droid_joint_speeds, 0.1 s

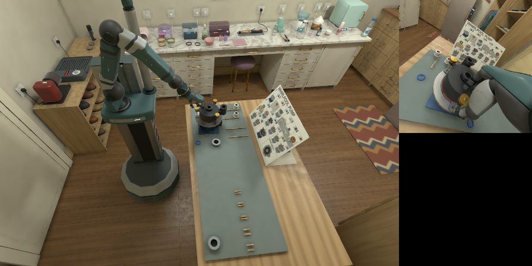R joints -82 11 130 1 12, 103 473 1072, -12 4 -99, 30 95 0, 31, tips 14 14 123, 14 77 128, 6 43 74. Torso joints 720. Base. Camera 985 396 1921, -62 6 -78, 10 99 0

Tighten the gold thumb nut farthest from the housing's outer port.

[-0.01, 0.01, -0.01, 0.00, 0.00, 0.72, 0.000, 0.000, 0.000, 0.000, 0.000, 0.000, 0.000, 0.000, 0.000, 0.000, 0.000, 0.000, 0.00]
